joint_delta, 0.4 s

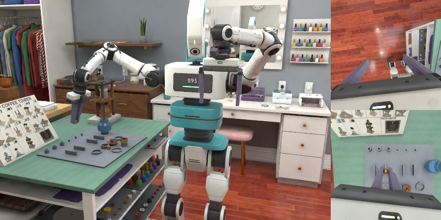R joints 4 119 -21 104 99 -74 110, 328 -592 176, -5 -28 -96, -98 21 -1, 19. L joints 138 25 -123 72 -47 97 -144, 497 195 375, 0 0 -100, 0 -100 0, 128. Torso joints 391. Base. Camera 1695 383 654, -92 -31 -25, -32 95 0

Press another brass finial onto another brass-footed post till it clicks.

R622562339426566483463481 L501499500500500501500500 B500500500
